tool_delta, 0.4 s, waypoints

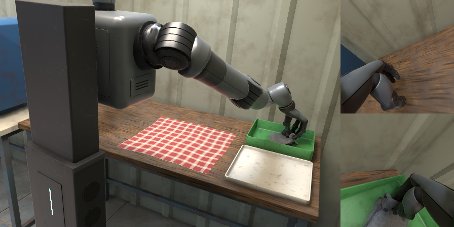R 564 546 1204, -1 100 1, 99 1 11, 6, tips 8 27 124, 23 47 124, 6 51 126, -13 49 121. L -220 495 1396, 0 100 -2, 4 -2 -100, 46, tips 17 -15 123, 26 -78 124, 6 -78 124, -15 -78 121. Base. Camera 587, 2 37 93, 100 -6 0

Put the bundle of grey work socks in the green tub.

R500503502499500500522t509497500i502522501m500518499r498522500 L500500500500500500501t500500500i500500500m500500500r500500500 B500500500
